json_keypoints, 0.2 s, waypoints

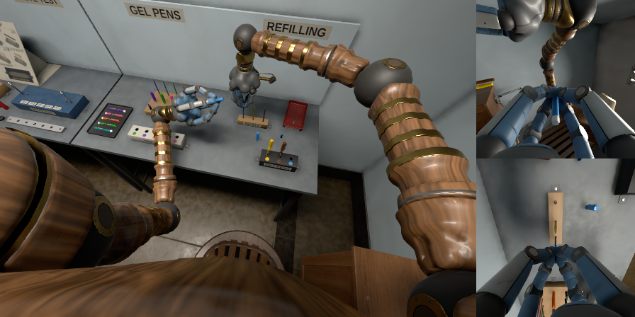R 733 129 132, 0 0 -100, -70 71 0, 0, tips 0 -9 179, 10 0 179, 0 10 180, -11 0 179. L 560 204 292, -2 -87 50, 66 36 66, 7, tips 0 12 179, 13 0 179, 0 -14 179, -13 0 179. Camera 102 16 772, 47 10 -88, 22 -98 0
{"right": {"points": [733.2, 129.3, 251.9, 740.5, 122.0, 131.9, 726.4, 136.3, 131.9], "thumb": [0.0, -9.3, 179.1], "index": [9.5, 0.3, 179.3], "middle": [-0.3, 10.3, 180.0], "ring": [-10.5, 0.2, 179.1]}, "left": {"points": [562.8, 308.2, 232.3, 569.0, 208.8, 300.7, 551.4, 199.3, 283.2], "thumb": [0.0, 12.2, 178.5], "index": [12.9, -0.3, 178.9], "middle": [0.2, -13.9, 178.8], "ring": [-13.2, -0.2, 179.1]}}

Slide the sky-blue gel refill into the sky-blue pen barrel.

{"right": {"points": [724.3, 125.3, 299.9, 731.7, 117.9, 179.9, 717.7, 132.2, 179.8], "thumb": [0.0, -0.2, 173.8], "index": [-2.7, 0.4, 172.4], "middle": [-0.2, -4.1, 172.1], "ring": [1.1, 0.3, 172.5]}, "left": {"points": [562.4, 308.2, 232.3, 566.4, 207.6, 298.4, 553.2, 200.5, 285.2], "thumb": [0.0, 5.6, 174.6], "index": [0.9, -1.3, 172.1], "middle": [0.8, -3.8, 173.4], "ring": [0.5, 0.3, 171.4]}}
